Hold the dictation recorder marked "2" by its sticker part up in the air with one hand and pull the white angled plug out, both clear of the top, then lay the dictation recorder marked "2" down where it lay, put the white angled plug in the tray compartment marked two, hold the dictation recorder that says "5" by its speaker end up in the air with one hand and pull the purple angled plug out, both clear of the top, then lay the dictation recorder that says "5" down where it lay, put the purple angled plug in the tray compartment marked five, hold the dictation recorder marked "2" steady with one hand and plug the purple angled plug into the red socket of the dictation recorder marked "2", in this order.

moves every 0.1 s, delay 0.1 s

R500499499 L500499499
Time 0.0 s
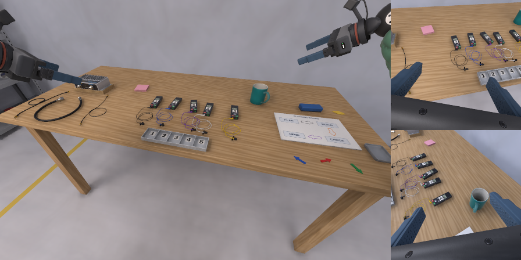C540 R599546409439556557557480580110e668604296 L404551373537558573583514446110e329619280

L501498499
L503499500500501500500
L506500501500503500500
L510501503500504500500
L514501506500506500500
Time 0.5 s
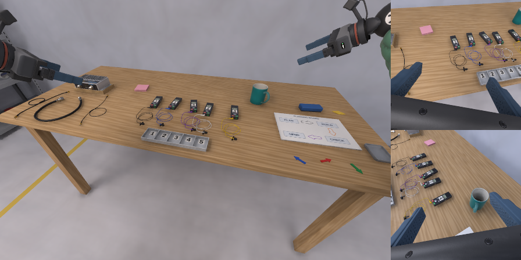C540 R599546409440556557557480580110e668604296 L405551373539558572582514444110e329619281

L517502507499507500500
L521504509499509500500e504496513
L525504510499510500500e504495515
L528504510499512499500e506496517
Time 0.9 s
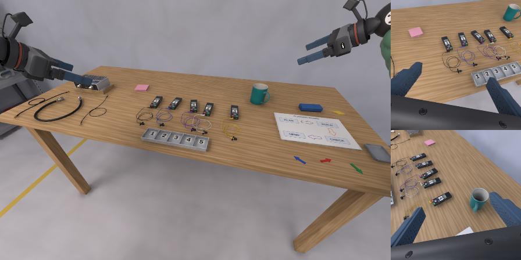C540 R599546409440556557557480580110e667604296 L412553377546559567576513436110e330617285

L531505510499513499500e507495519
L534506511499513499500e507494520
L537506511499514499500e508492522
L538506511499515499500e509492523
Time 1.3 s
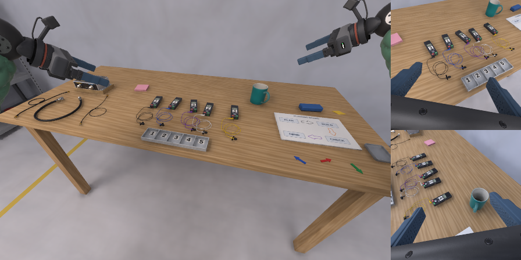C540 R599546409440556557557480580110e668604296 L425555382557560556563511423110e332614292

L539507511499515499500e509491523
L540508511499515498500e510490524
L540508510499515498500e510489524
L541509509499515498500e511489525
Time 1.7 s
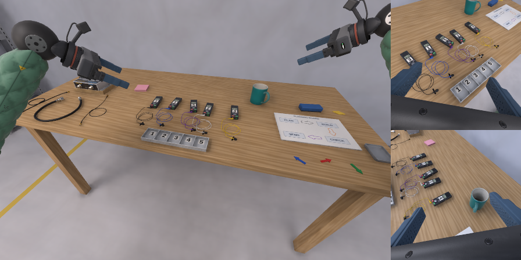C541 R599547409440556557557480580110e667604296 L442560387569560541545509411110e334609301

L540510509499514498500e510486524
L539511509499513497500e510485523
L537510509499512497500e511485523
L535511508498511498500e511484523
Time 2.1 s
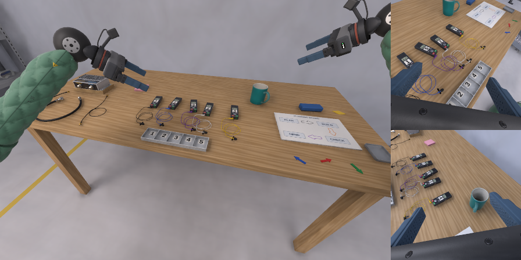C541 R599546409440556557557480580110e667604296 L461565392578558523524505403110e338601312

L533512508498510498500e511483522
L529512508499509498500e509482519
R500498498 L527513509499508498500e509480519
L524513509499507498500e508481517
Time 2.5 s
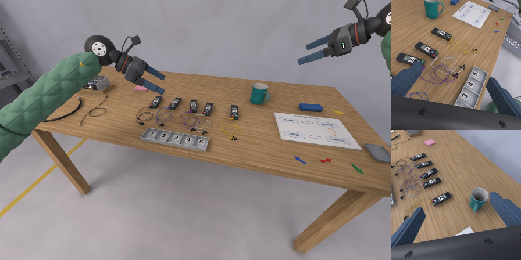C541 R599546409440556557557480580110e667604295 L473570395582557511511503401110e341594318

L521513509499506498500e509483516
L517512509499504499500e509484515
L514512509500503499500e508485513
L512512509500503499500e508487512
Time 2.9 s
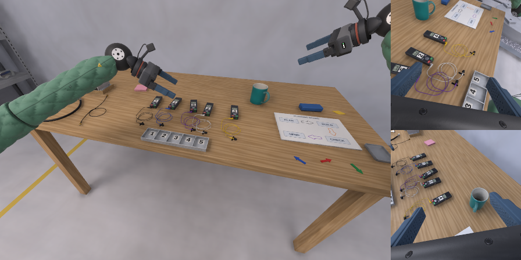C541 R599546409439556557557480580110e667604295 L482576400583555502502501400110e343586323

L509510509e507485511
L507510508499501500500e508487511
L505508507e507491509
L504507507500501500500e506492508
